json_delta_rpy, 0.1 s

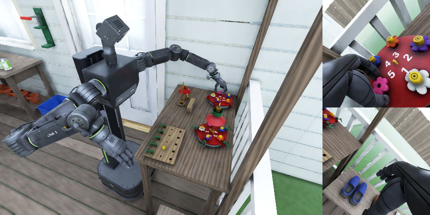R 402 -379 249, 0 0 -100, 99 17 0, 81, tips 13 -10 103, 18 89 104, 3 90 105, -11 90 102, -24 88 86. L 579 540 63, 3 0 -100, -100 1 -3, 39, tips 12 -13 105, 19 -64 106, 5 -65 106, -8 -35 51, -18 -33 47. Base. Camera 711 -630 774, -38 68 -62, 88 48 0

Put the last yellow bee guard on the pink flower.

{"left": {"grip": 0.52}}
